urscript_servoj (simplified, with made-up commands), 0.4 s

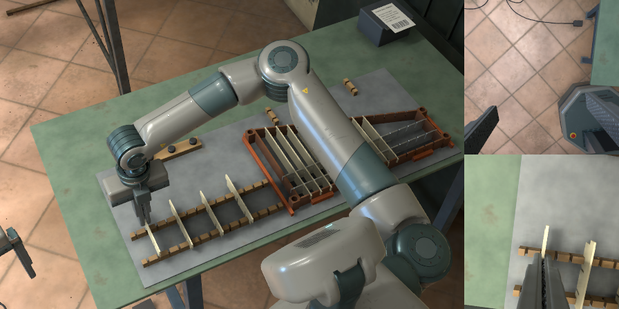R joints 105 12 -106 96 -77 75 93, 573 26 67, 0 0 -100, -21 -98 0, 2. L joints 129 61 -109 112 -68 97 -130, 505 365 238, 0 0 -100, 0 -100 0, 128. Torso joints 631. Base. Camera -139 324 1257, 49 -38 -79, -61 -79 0
right: servoj([1.8276, 0.2047, -1.8568, 1.6835, -1.3460, 1.3124, 1.6225])
right: rq_move(251)
left: servoj([2.2461, 1.0575, -1.9088, 1.9559, -1.1788, 1.6908, -2.2743])
left: rq_move(0)
set_torso([0.631])
set_base([0.000, 0.000, 0.0000])

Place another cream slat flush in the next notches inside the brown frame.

right: servoj([1.9036, 0.3895, -1.8318, 1.8407, -1.3076, 1.3646, 1.5927])
right: rq_move(255)
left: servoj([2.2461, 1.0562, -1.9087, 1.9557, -1.1786, 1.6906, -2.2734])
set_base([0.000, 0.000, 0.0004])
